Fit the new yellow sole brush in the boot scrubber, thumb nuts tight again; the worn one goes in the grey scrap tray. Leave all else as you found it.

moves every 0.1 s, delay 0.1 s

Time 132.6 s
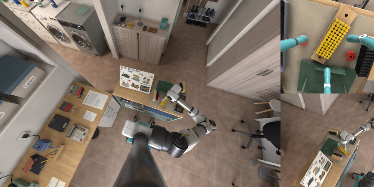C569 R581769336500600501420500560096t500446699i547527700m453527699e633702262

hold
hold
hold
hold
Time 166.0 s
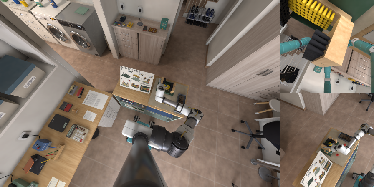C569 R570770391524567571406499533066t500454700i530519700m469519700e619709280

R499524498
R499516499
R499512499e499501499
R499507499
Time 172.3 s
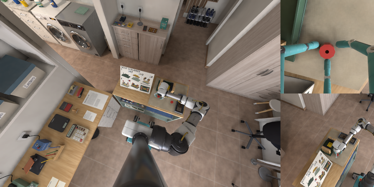C569 R563793354500600500449500414040t500474699i523513699m477513699e622689291

Rt500503500i497498500m503498500
Rt500503501i497498501m503498501
Rt500504499i495497499m506497499
Rt500512496i483490494m517490494
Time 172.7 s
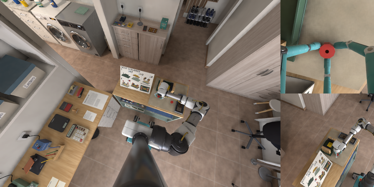C569 R563793354500600500449500414033t500477700i520511699m480511700e622689291

Rt500520493i474485489m526485489
Rm525485489
R499497499
R499487499
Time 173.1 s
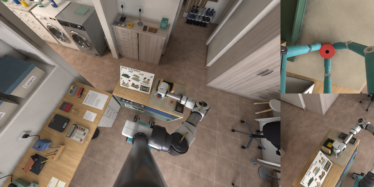C569 R563793354500600500449500414029t500479698i518511699m482511698e622689291

R499473500500499500500e506484501
R499458503500494500500
R500448507500487500500
R502440516500478500500
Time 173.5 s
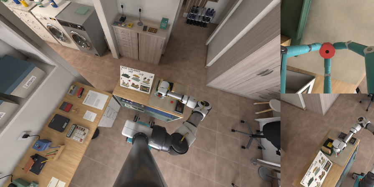C569 R563786355500600500451500413029t500479698i518511699m482511698e623686292

R503437527500470500500
R506445543499463499500
R508458558499459499500
R510474568499459499500
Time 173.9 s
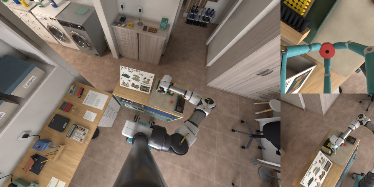C569 R565768364500600501480501402029t500479698i518511699m482511698e624675295

R510486572500462500500e464489536
R510493568500468500500e461494535
R509496558501475500500
R506497540501484500500i474487489
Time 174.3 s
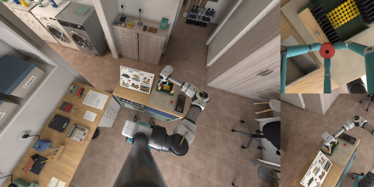C569 R569764384500600499518499402029t500479698i518510699m482511698e614671305

hold
hold
hold
R499499500
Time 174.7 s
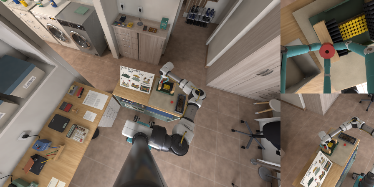C569 R570764392500600500528500404029t500479698i518511698m482510698e608670310

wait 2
R499501499
R500503499501499499500
R500505499
R500506499
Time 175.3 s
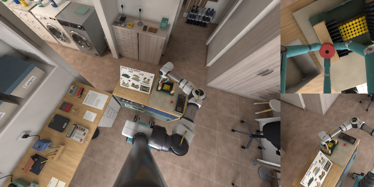C569 R570764392500600500529500404029t500479698i518511698m482510698e608671310

R499508500
R499510500
R498508500
hold
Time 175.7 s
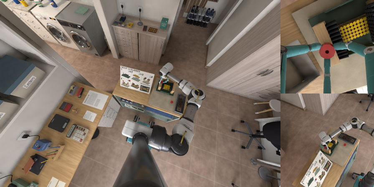C569 R571767392500600501529500404029t500479698i518511698m482510698e608672310

R499502499500500500500t500517494i476485489m526486489
hold
hold
R499500500500523500500
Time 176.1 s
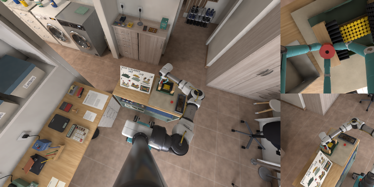C569 R571768392500600501529500404029t500479698i518511698m482511698e607673310

R499500500500546500500e498502501
R499500500500566500500
R500500500500575500500t500517495i474487490m524485490
R500500500501579500500
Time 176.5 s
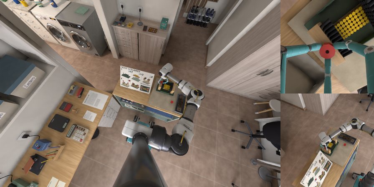C569 R570768392500600500496500400029t500479698i519510698m483512698e607673311

R500500500501580500500e499506500
R500500500501580500500
R500500500501580500500
R499500499501580500500t500516495i473487489m524484489e499506500
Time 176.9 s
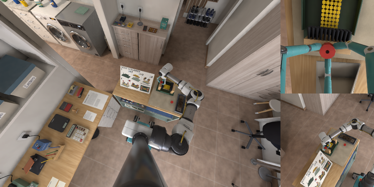C569 R571768393500600500424501435029t500479698i519511698m483512698e607675310

R499500499501580500500
R499500500500580501500
R500500500500580501500
R500500500500580501500e498507500
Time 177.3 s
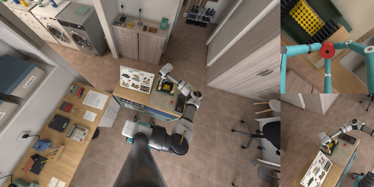C569 R571768392501600500401501513029t500479698i518510698m483511698e607677310

R499500499501580500500m523484490
R499500499501580500500
R499500499501580500500
R499500500500580500500e497509499
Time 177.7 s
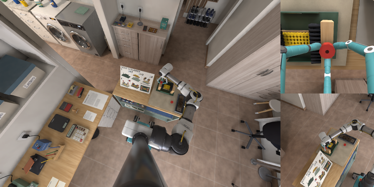C569 R571768393500600500443500582029t500479698i518510698m483511698e607679309

R499500500500580500500
R499500500500580500500i473488490
R499500500501580500500e498509498
R499500500501580500500
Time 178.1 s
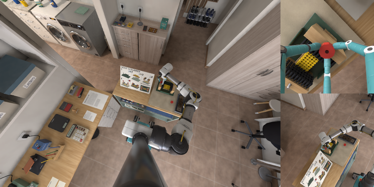C569 R571768393501600500523500597029t500478698i518510698m482510698e606682309

R499500499501580500500
R499500500501580500500e498510498
R499500500501580500500
R498500500501580500500
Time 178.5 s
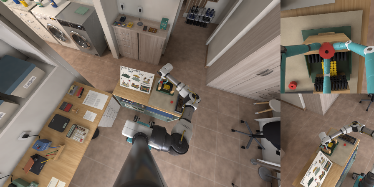C569 R571769393501600500587499549029t500478698i518510698m482510698e606685308

R498500500501576500500
R498500500501557500500e497508499
Ri476488490m526486489
R499499500500516500500
